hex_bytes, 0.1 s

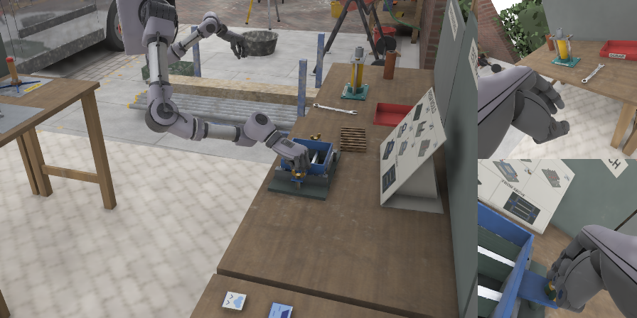R 192 810 1300, 29 94 -17, 81 -34 -48, 0, tips 21 44 80, 20 43 123, 5 43 74, -11 40 66, -27 38 59. L -5 679 2192, 25 93 -28, -82 5 -56, 20, tips 16 -30 124, 22 -65 125, 5 -64 126, -12 -65 122, -32 -65 109. Base. Camera 890, -1 50 87, 100 3 0

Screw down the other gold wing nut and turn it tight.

800800800800800800FFF800800800800800800800800800800800800800800800800800800800800800CA6800800800800800800800800800800800800800800800800800800
